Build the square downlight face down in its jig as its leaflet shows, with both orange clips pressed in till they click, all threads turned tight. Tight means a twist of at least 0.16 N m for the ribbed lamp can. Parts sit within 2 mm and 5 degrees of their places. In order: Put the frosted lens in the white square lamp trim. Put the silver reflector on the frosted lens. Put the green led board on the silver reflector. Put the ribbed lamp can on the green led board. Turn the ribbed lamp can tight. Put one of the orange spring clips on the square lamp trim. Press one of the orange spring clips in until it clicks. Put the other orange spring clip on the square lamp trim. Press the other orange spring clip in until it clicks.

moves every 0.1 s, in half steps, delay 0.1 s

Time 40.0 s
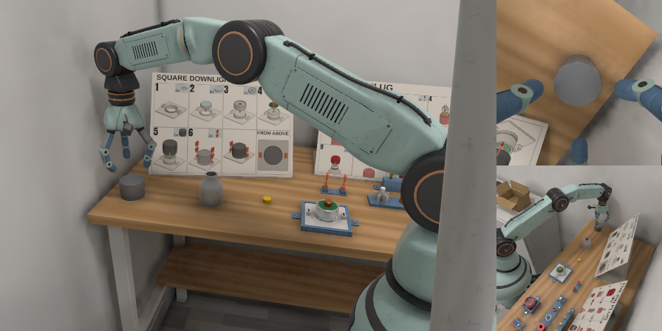C525 R431601457500600500401500514076t500454646i539523646m460523646e504524411

hold
hold
hold
hold
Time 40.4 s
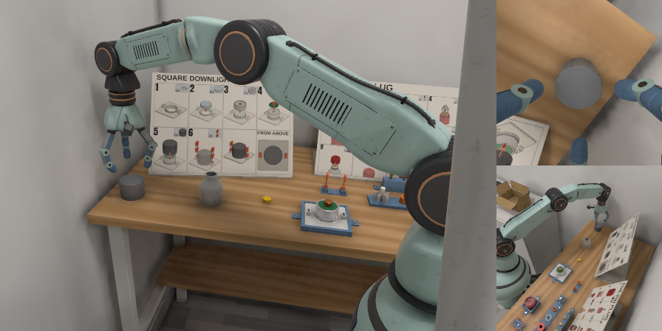C525 R432600456500600500401500514076t500454646i539523646m460523646e504524410

R500512500
R500526500
R500542500
R500552500
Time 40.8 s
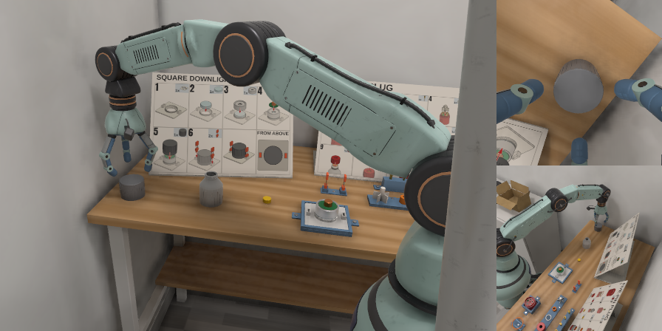C525 R432604457500600500401500514076t500454646i539523646m460523646e504525411

R498548502
R498536500
R500524500
R500512500
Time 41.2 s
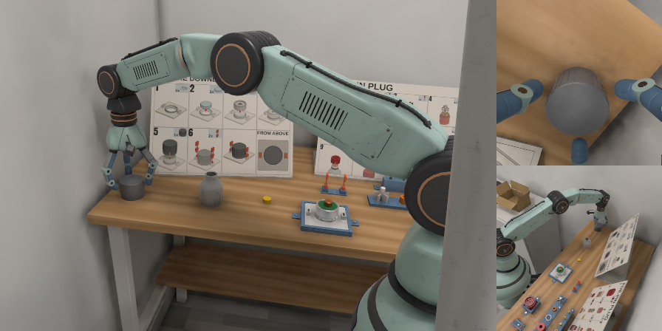C525 R431614457500600500401500514076t500454646i539523646m460523646e503529412

R500504500
hold
hold
R502500500t500505500i496498500m504497500
hold
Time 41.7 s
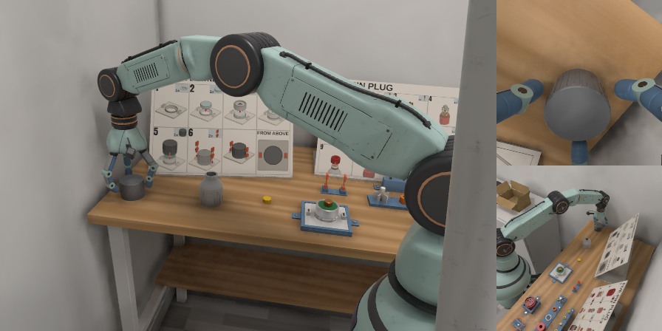C525 R431614456500600500401500514076t500454646i539523646m460523646e503529412

Ri496498500
Rt500504500i496498500m504498500
R500492500t500504500i496498500m504498500
R500478500t500504500i496498500m504498500
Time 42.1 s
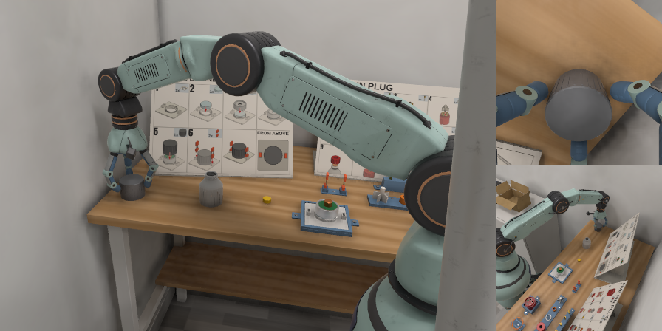C525 R432614457500600500401500514066t500459646i535521646m464521646e503529412

R500460500t500504500i496498500m504498500
R500440498500498500500t500504500i496498500m504498500
R504418499500486500500t500504500i496498500m504498500
R515404497500474500500t500504500i496498500m504498500
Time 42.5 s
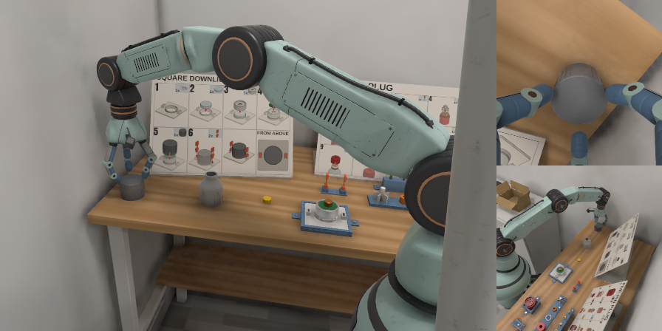C525 R432604456500600500401500512055t500465646i530518646m469518646e505523410

R541412493500470500500t500504500i497498500m504498500
R569432487500468500500t500504500i497497500m504498500
R592460484498468498500t500504500i497497500m504498500
R605484481498468498500t500504500i496498500m504498500
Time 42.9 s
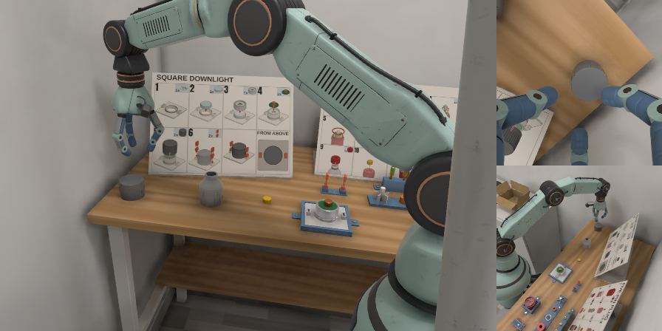C525 R443587455499600501401499489045t500470646i527515646m474516646e516503406

R605498479500470500500t500504500i496498500m504498500
R609500480500468500500t500504500i496498500m504497500
R607500479498470498500t500504500i496498500m504497500
R607500480498470498500t500504500i496498500m504497500
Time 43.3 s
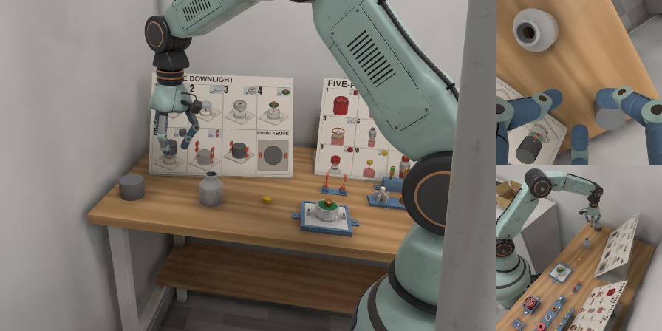C525 R466586451499600501406499466035t500475646i522513646m478513646e531487400

R609500480500468498500t500504500i496498500m504498500
R607500480500468498500t500504500i496498500m504498500
R605500479498468498500t500504500i496498500m504498500
R605500481498468498500t500504500i496498500m504498500
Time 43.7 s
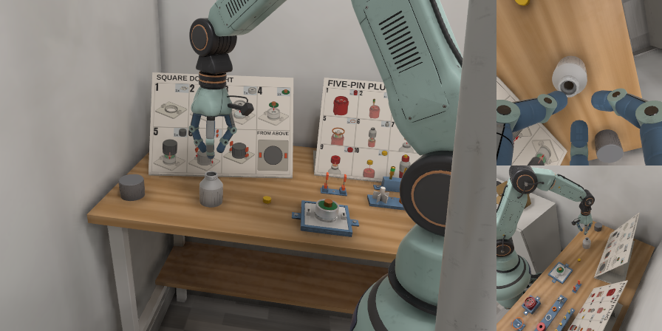C525 R489586446499600501417499445025t500480646i518511646m483510646e544477393

R607500481500468498500t500504500i496498500m504498500
R605500481500470498500t500504500i496498500m504498500
R605500479498470498500t500504500i496497500m504497500
R605500481498468498500t500504500i496497500m504497500
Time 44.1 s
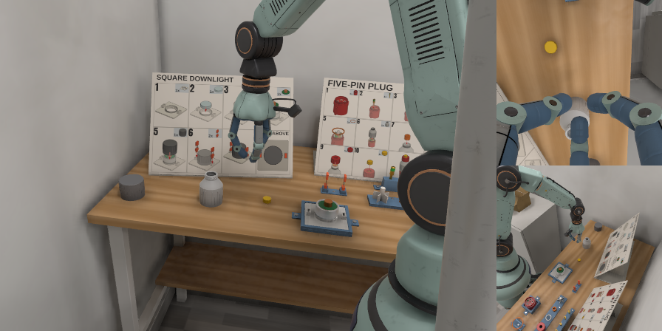C525 R513586442499600500432500426015t500484646i513508646m487508647e556470385

R607500481500468498500t500504500i496497500m504497500
R605500481500468498500t500504500i496498500m504498500
R605502481500468498500t500504500i496498500m505498500
R603510483500470498500t500504500i496498500m505498500
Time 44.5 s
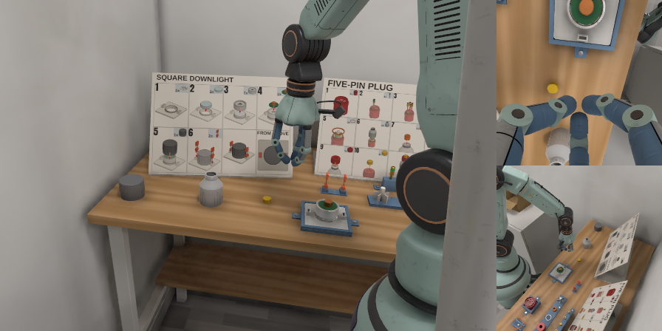C525 R536586438499600500452500412005t500489646i509505647m491505647e563467375

R588526485498474498500t500504500i496497500m505497500
R566542489498480498500t500504501i496497500
R536550494t500502499i496498498m505497498
R513546499500498498500t500505498i493496496m507496496
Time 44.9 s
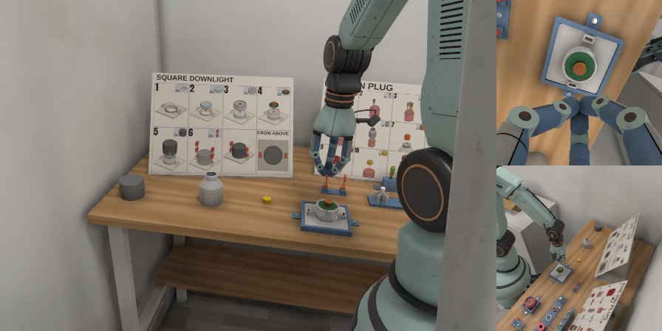C525 R553593435499600500468499405000t500492648i507504648m494504648e563467377

R504532501t500506497i492496496
R500518502m507496496
hold
R500502500
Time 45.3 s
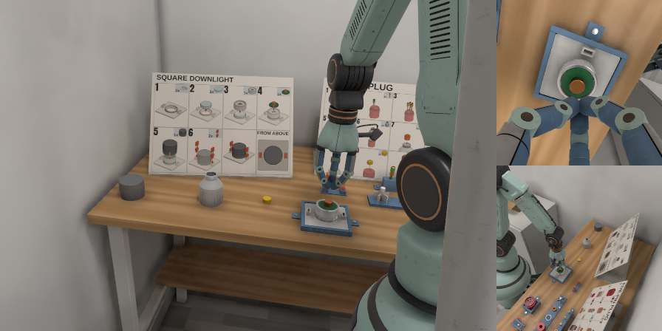C525 R554599435500600500468500405000t500493647i507504648m494504648e562468381

hold
hold
R498486502t500504497i494497496m506496496
R491474502t500494500i503502499m496502499
R468472505500504500500t500475501i521512501m479512501
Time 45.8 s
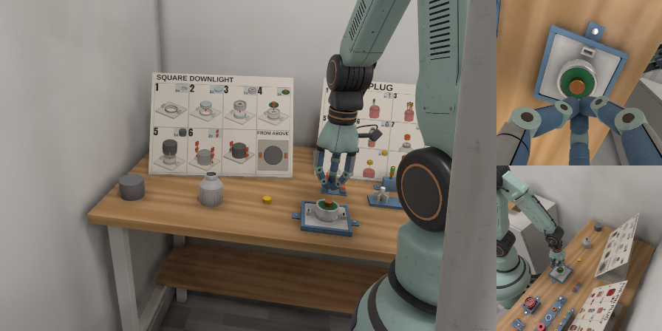C525 R554597435500600500468500405000t500492647i507504648m494504648e563468379

R442476511500512500500t500464500i532518500m468518500
R416486516500522500500t500469499i529517499m470517499
R401494518500532500500m482511498
R397498519500536502500
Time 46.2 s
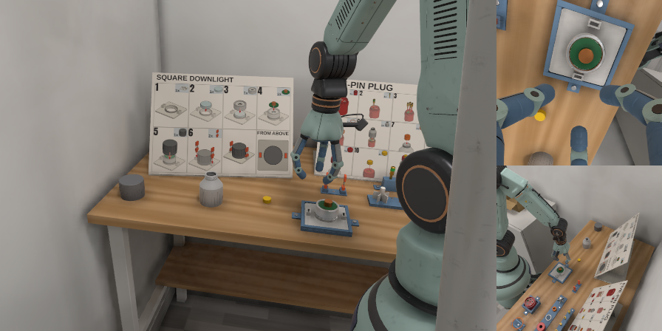C525 R539593438501600500456501410065t500458647i535520647m465520648e560469381

R395500519500536502500
R395500519500536502500
R393500520500538502500
R395502519500538502500
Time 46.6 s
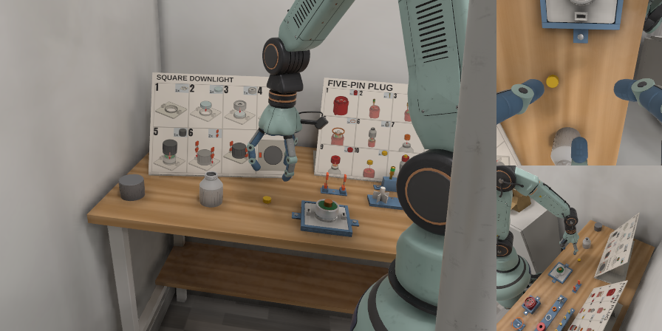C525 R517593442501600500434501425075t500454646i539523646m461523647e552473389

R393502519500538502500
R395500519500536502500
R395500521502536502500
R395500521502536502500
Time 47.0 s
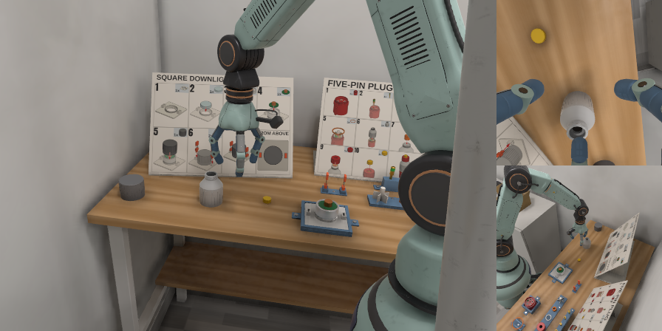C525 R493593446501600500416500446075t500454646i539523646m461523647e541479396

R395502519500538500500
R397502519500536500500
R395500519500536502500
R395500519502536502500
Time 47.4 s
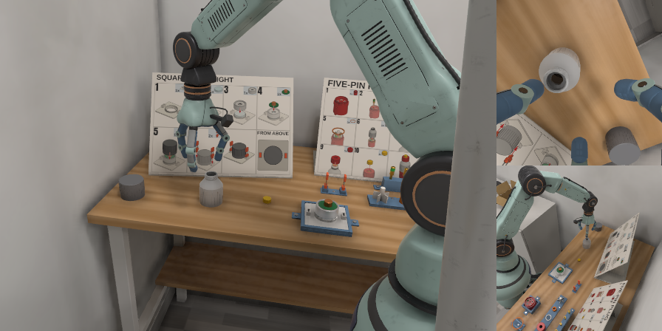C525 R470593450501600500404501472075t500454646i539523646m461523647e527490402

R397500519502536502500
R395502519500536502500
R395504519500536502500
R406508517502532502500
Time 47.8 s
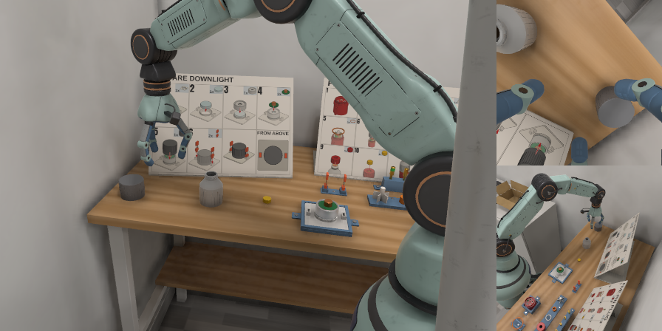C525 R447593454501600499400501499075t500454646i539523646m461523647e513507408

R420514517502524502500
R446524512502514502500
R470530507
R485526503
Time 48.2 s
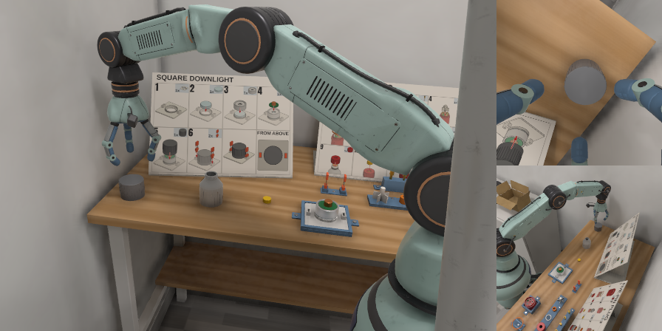C525 R433597456501600500401501515075t500454646i539523646m461523647e505523410

R496516501
hold
hold
R500500500
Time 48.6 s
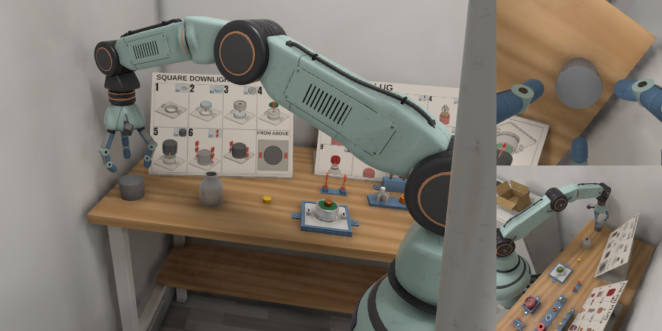C525 R432600456500600500401500514075t500454646i539523646m461523647e504524411

hold
R500502500
R500512500
R500526500
R500542500
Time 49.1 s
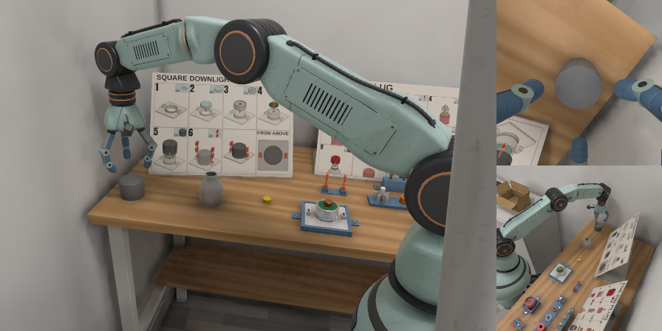C525 R432602456500600500401500514075t500454646i539523646m461523647e504525411

R500552500
R500550500
R500538500
R500524500
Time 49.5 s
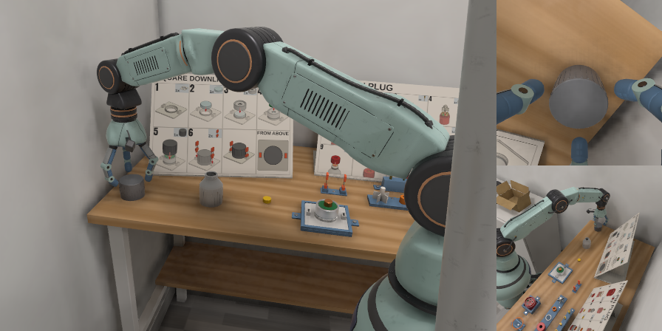C525 R431612456500600500401500514075t500454646i539523646m461523647e503528411

R500514500
hold
hold
hold
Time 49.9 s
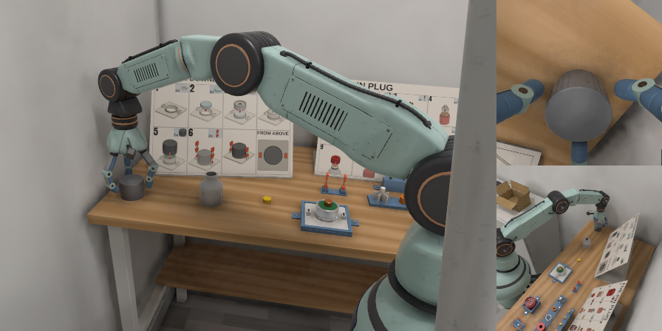C525 R431614456500600500401500514075t500454646i539523646m461523647e503529412

Rt500505500i496498500m504497500
hold
Rt500505500i496498500m504497500
Rt500505500i496498500m504498500
Rt500505500i496498500m504498500
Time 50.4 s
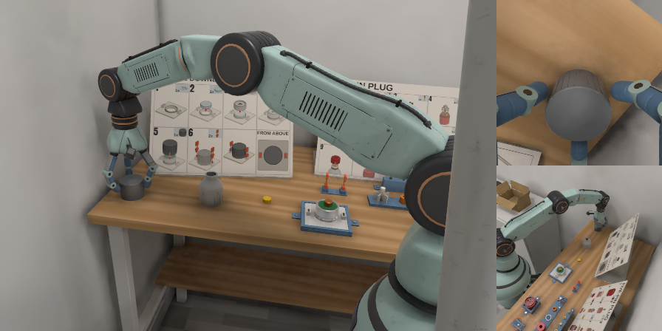C525 R431614456500600500401500514065t500460647i535521646m465520647e503529412

Rt500505500i496498500m504498500
Rt500505500i496498500m504498500
Rt500499500i496497500m500499500
Rt500502499i498498499m503498499
Rt500507498i492495498m510494497
Rt500514497i486492496m516491495
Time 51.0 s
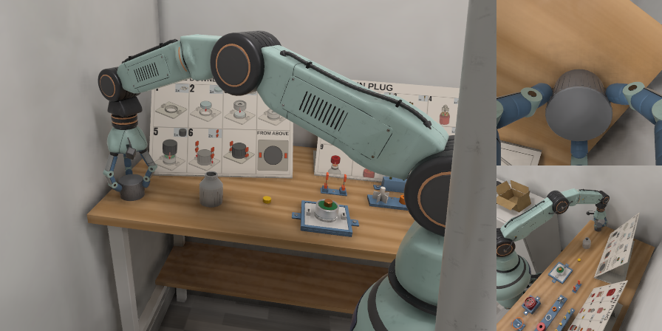C525 R431614456500600500401500514057t500464646i532518646m468518646e503529412

Rt500515496i484491495m518490494
R500494500
R500486500i484491494
R500470500
R500452500
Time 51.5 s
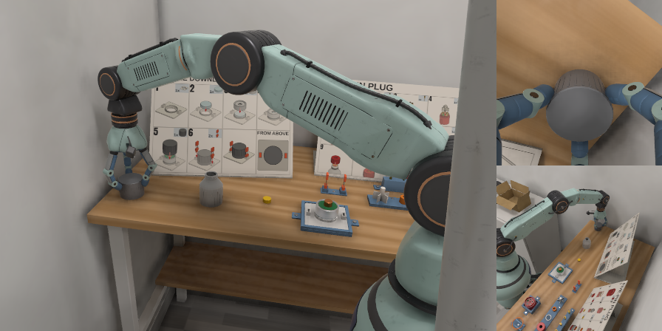C525 R431612456500600500401500514056t500465646i531518646m469519646e503528411

R502428498500492500500
R509408498500480500500
R528406496500472498500
R558418491500468498500
